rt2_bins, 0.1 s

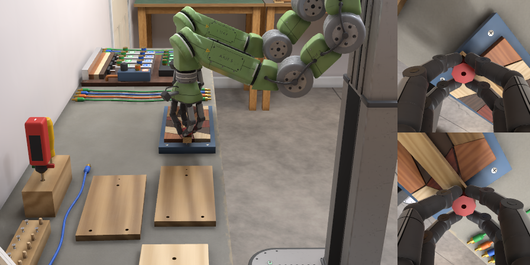R 453 -178 71, 0 0 -100, 81 -58 0, 3, tips 19 -9 146, 18 10 147, -18 10 147, -18 -9 147. L 452 130 71, 0 0 -100, 68 -73 0, 3, tips 19 9 146, 18 -10 146, -18 -10 146, -18 9 146. Base. Camera 424 1557 679, 0 -92 -40, -100 0 0

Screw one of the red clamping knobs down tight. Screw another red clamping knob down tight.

0 128 128 128 128 128 128 253 128 128 128 128 128 128 128 129 128 128 128 128 128 129 129 128 128 127 252 128 128 128 128 128 128 128 128 128 128 128 128 128 128 128
